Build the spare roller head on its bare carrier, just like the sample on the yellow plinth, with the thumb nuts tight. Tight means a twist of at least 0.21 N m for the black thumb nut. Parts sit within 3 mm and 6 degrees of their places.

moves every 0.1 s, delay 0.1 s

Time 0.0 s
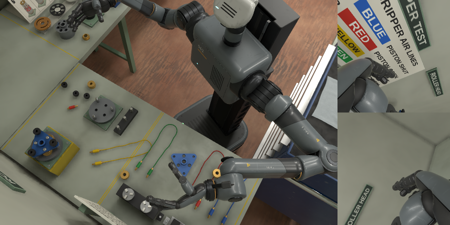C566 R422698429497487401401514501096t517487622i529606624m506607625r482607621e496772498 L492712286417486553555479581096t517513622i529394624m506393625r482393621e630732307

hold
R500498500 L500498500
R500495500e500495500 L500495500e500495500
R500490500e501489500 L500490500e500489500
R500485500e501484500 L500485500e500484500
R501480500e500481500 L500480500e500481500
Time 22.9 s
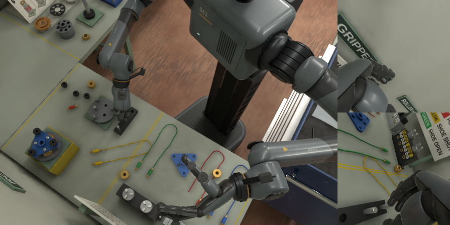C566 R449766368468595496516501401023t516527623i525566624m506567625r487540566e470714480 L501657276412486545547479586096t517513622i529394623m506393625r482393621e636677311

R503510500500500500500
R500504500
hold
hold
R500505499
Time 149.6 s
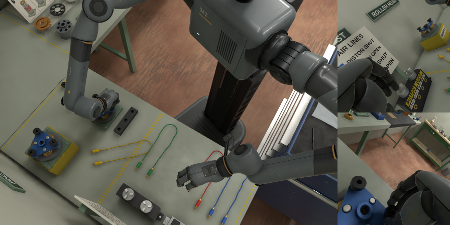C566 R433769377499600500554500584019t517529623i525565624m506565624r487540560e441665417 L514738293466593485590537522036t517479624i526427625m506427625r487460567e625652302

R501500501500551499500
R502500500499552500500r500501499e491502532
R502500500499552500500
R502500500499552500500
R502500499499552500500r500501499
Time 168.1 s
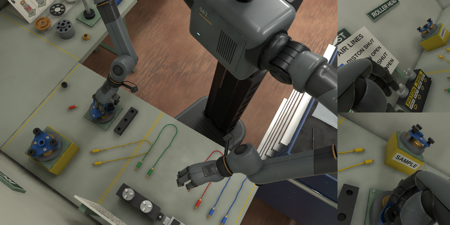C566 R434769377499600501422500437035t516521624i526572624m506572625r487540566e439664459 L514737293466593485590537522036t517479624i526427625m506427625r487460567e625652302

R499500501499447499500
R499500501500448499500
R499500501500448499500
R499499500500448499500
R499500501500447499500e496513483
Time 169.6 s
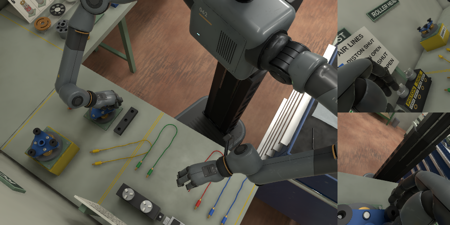C566 R433769378500600499582500558035t516521624i526572624m506572625r487540566e440669423 L514738293466593485590537522036t517479624i526427625m506427625r487460567e625651302

R499499498501449501500t500503500i500499500m500497500
R500499499501456501500t500509500i499493500m500492500e507487477
R500499499501467500500t500511500i499489500m500489500
R500499499500481500500t501502499i500499500m500499499
Rt501507498i500499499m500497498r500500499
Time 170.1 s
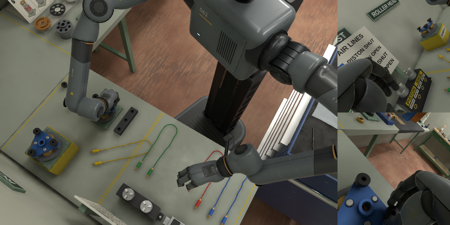C566 R433769377500600500525500597023t517527624i525566625m506566625r487540566e443663413 L514738293466593485590537522036t517479624i526427625m506427625r487460567e624651302

Rt501515495i500496498m500493496r500500497
Rt500512497m500494498
R500500500t500508498i500497500r500500497
R500500500500502500500t501510497i500496499m500494498r500500497
R500500500500513500500r500500497
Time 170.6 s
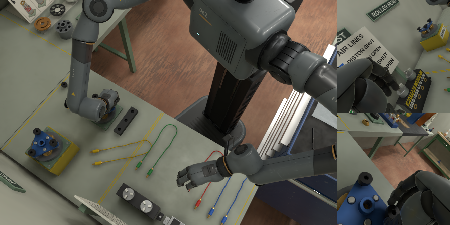C566 R433769377500600500525500597021t517529623i525566624m506567624r487540563e443663413 L514738293466593485590537522036t517479624i526427625m506427625r487460567e624651302

R500500501500527500500t501511497i500495499m500493498r500500497
R501500501500539500500r500500497
R501500501500548500500
R501500500500551500500t501512497m500493498r500501498
R501500500499552500500t501514496i500494498m500492497e492503533
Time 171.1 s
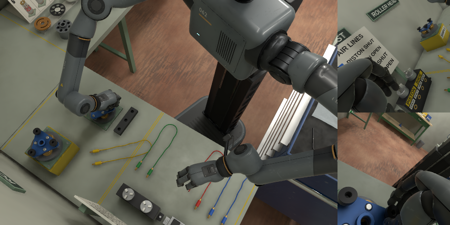C566 R433769378499600501585500553020t517529623i525566624m506566624r487541558e440670423 L514738293466593485590537522036t517479624i526427625m506427625r487460567e624651302

R502500500499552500500t501516496i499493498m500491497r500501499
R502500500499552500500t501514496i500494498m500492497r500501499
R501500499499552500500t501516495r500501499
R501500499499552500500t502518495i500494499m500492497r500501499
R501500499499552500500e501490543
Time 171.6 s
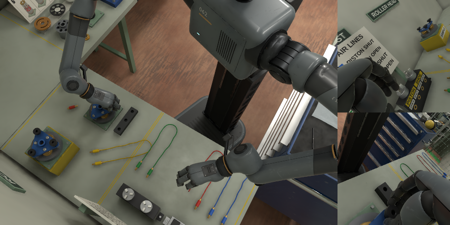C566 R433770378499600501591501458020t516529623i525565624m506565624r486542556e437668446 L514737293466593485590537522036t517479624i526427625m506427625r487460567e624651302

R501500498499552500500
R500500498499552500500
R500500498499552500500
R500500498499551500500
R500500498499551500500
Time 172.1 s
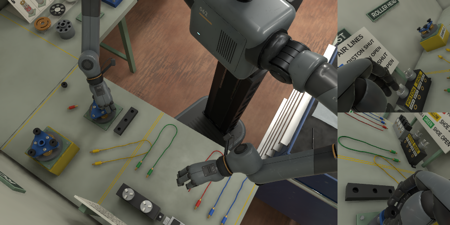C566 R434770378501600501514501401020t516529623i525565624m506565624r486543556e440662464 L514737293466593485590537522036t517479624i526427625m506427625r487460567e625652302

R499500498500552501500
R499500498500552501500
R499500498500552501500
R498500498500552501500
R498500499501552501500e494516475 L499500500
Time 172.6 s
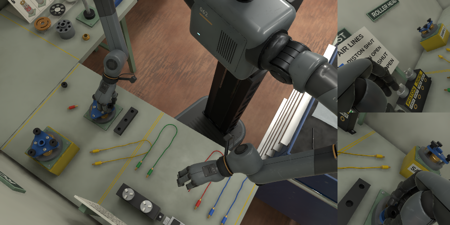C566 R434770378501600500425501434019t516529623i525565624m506565624r486543556e439662461 L514737293466593485590537522036t517479624i526427625m506427625r487460567e625651302

R498500499501552501500
R498500499501552501500e496520465
R498500499501552501500 L499500500
R498500499501552501500e500519466
R498500500501550501500t502513496i500495498m500494498
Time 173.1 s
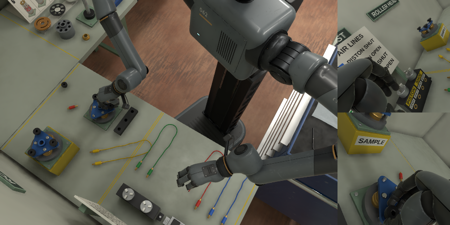C566 R434769377501600500401501517019t516529623i525565624m506565624r486543556e437671448 L514738293466593485590537522036t517479624i526427625m506427625r487460567e625652302

R498500500501543500500t500505499i500498499m500498499
R499500500501534500500t500499500i500501500m500501500e503511482
R499499500500519500500t500499500i500502501m500501500
Rt501499500i500502501m500502500
R500500499t501499500i500503500m500503500
